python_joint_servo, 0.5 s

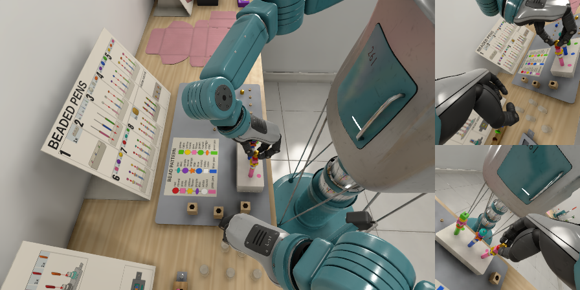R joints 83 -18 -91 48 113 -102 -115, 361 97 175, 0 0 -100, -100 -5 0, 8, tips 15 35 124, 24 57 125, 6 57 125. L joints 83 88 -90 130 73 -45 16, 393 311 212, 0 -1 -100, -86 51 0, 13, tips 17 -27 106, 17 -66 107, 6 -44 74. Torso joints 359. Base. Camera 438 398 660, 2 -55 -84, -100 -3 -1
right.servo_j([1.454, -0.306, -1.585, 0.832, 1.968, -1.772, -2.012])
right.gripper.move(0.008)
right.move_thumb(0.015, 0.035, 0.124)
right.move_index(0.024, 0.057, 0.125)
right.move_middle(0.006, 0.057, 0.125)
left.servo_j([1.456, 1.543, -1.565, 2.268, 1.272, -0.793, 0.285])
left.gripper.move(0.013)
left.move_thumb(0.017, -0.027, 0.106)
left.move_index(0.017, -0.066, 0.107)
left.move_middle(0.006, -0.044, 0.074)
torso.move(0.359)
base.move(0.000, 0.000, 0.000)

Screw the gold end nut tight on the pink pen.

right.servo_j([1.448, -0.168, -1.574, 1.018, 2.013, -1.584, -1.723])
right.gripper.move(0.000)
right.move_thumb(0.016, 0.042, 0.122)
right.move_index(0.023, 0.054, 0.124)
right.move_middle(0.006, 0.054, 0.124)
left.servo_j([1.456, 1.540, -1.565, 2.269, 1.269, -0.796, 0.290])
left.move_thumb(0.017, -0.028, 0.106)
left.move_middle(0.006, -0.044, 0.073)
